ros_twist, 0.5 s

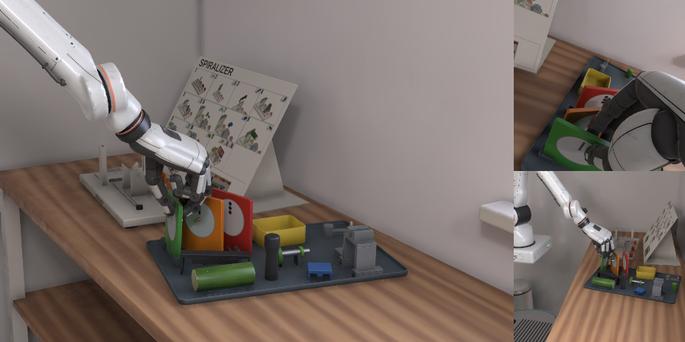R 585 -92 932, 7 20 -98, 99 -13 4, 2, tips 22 54 176, 34 78 178, 9 78 178, -14 57 89, -30 56 80. Base. Camera 74 -1493 1450, 42 86 -29, 90 -43 2

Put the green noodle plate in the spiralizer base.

twist: {linear: {x: 0.000, y: -0.001, z: 0.034}, angular: {x: 0.00, y: 0.00, z: 0.00}}
gripper: {position: 0.000}
thumb: {thumb_x: 0.000, thumb_y: 0.000, thumb_z: 0.000}
index: {index_x: -0.001, index_y: -0.002, index_z: -0.001}
middle: {middle_x: 0.000, middle_y: -0.002, middle_z: -0.001}
ring: {ring_x: -0.001, ring_y: 0.003, ring_z: -0.012}
little: {little_x: -0.002, little_y: 0.003, little_z: -0.009}
cmd_vel: {linear: {x: 0.000, y: 0.000}, angular: {z: 0.000}}
